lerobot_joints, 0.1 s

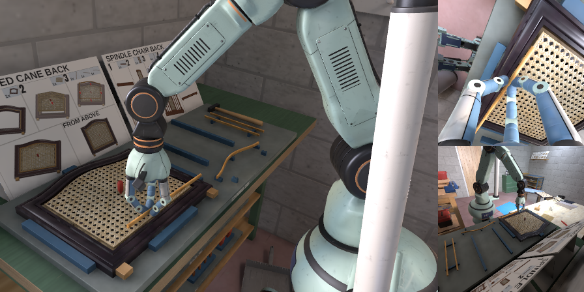R joints -28 16 115 -2 41 31, 350 209 84, -4 5 -100, 100 -3 -5, 3, tips 0 -13 146, 7 5 146, -6 4 146. Torso joints 206. Base. Camera -36 680 586, 38 -79 -48, -87 -48 10
{"j1.pos": -27.6, "j2.pos": 15.6, "j3.pos": 115.0, "j4.pos": -1.8, "j5.pos": 41.3, "j6.pos": 30.6, "grip.pos": 2, "thumb_x.pos": 0.0, "thumb_y.pos": -13.1, "thumb_z.pos": 146.3, "index_x.pos": 6.8, "index_y.pos": 4.6, "index_z.pos": 145.5, "middle_x.pos": -5.5, "middle_y.pos": 4.3, "middle_z.pos": 145.8, "t1.pos": 206.5, "forward.pos": 0.0, "left.pos": 0.0, "turn_left.pos": 0.0}

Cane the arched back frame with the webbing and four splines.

{"j1.pos": -29.6, "j2.pos": 17.8, "j3.pos": 112.1, "j4.pos": -0.7, "j5.pos": 41.5, "j6.pos": 31.8, "grip.pos": 0, "thumb_x.pos": 0.0, "thumb_y.pos": -5.9, "thumb_z.pos": 142.8, "index_x.pos": -0.1, "index_y.pos": -0.2, "index_z.pos": 141.4, "middle_x.pos": 2.3, "middle_y.pos": -1.4, "middle_z.pos": 140.3, "t1.pos": 206.5, "forward.pos": 0.0, "left.pos": 0.0, "turn_left.pos": 0.0}
